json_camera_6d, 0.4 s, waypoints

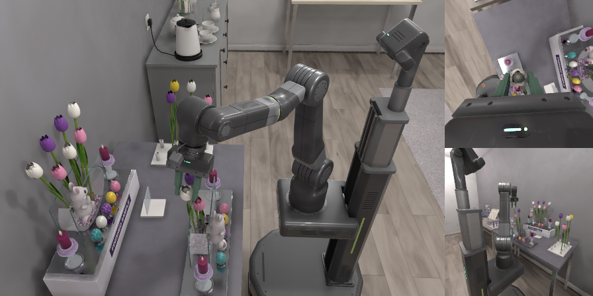R -94 118 968, -14 88 46, -95 -25 18, 36. Base. Camera 1123, -1 -77 -64
{"arm": {"position": [-0.094, 0.118, 0.968], "rotation": [-0.277, 0.407, -0.871, -0.950, -0.252, 0.184], "gripper": 0.036}, "base": [0.000, 0.000, 0.000]}

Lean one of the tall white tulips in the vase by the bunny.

{"arm": {"position": [-0.095, 0.125, 0.978], "rotation": [-0.288, 0.410, -0.866, -0.948, -0.247, 0.199], "gripper": 0.034}, "base": [0.000, 0.000, 0.000]}
